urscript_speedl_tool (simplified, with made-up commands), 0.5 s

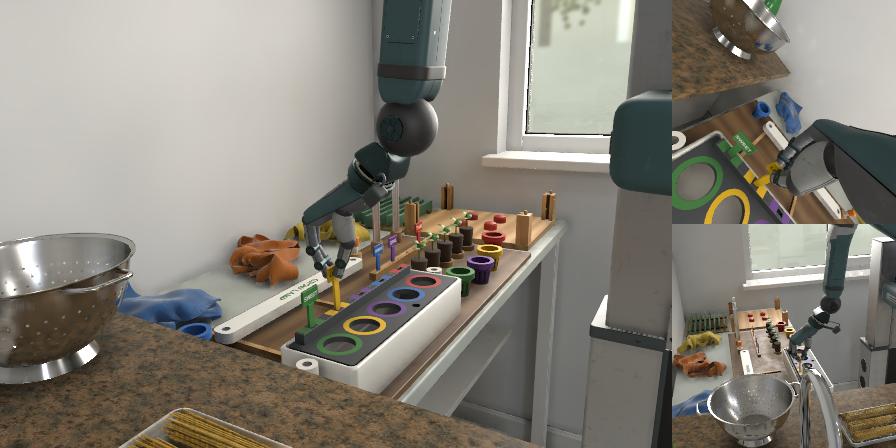R -14 266 746, 4 99 11, -88 -2 48, 0, tips 15 40 124, 21 55 125, 4 54 125. Base. Camera 427, -1 26 97, 100 4 0

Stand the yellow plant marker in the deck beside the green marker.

speedl(in_tool([-0.001, -0.003, 0.024, 0.00, 0.00, 0.02]), a=5)
rq_move(255)
set_thumb([0.000, 0.000, 0.000])
set_index([0.000, 0.000, 0.000])
set_middle([0.000, 0.000, 0.000])
set_base([0.000, 0.000, 0.000])
